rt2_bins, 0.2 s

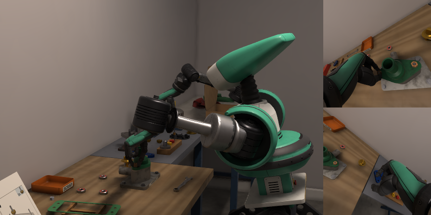R 465 -214 205, -1 1 -100, 100 1 -1, 14, tips 15 26 124, 15 67 125, 6 44 74, -10 40 66, -21 39 60. L 486 59 89, 1 -1 -100, -96 -29 -1, 1, tips 15 -35 124, 16 -58 125, 7 -44 69, -10 -40 61, -21 -40 55. Base. Camera -102 1554 575, 31 -94 -17, -95 -31 1

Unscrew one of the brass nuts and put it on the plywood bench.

0 128 128 128 128 128 128 217 128 128 128 128 128 128 128 128 128 128 128 128 128 128 128 128 128 128 127 127 201 255 128 127 128 128 129 127 128 128 126 128 128 127 128 128 127 128 128 128
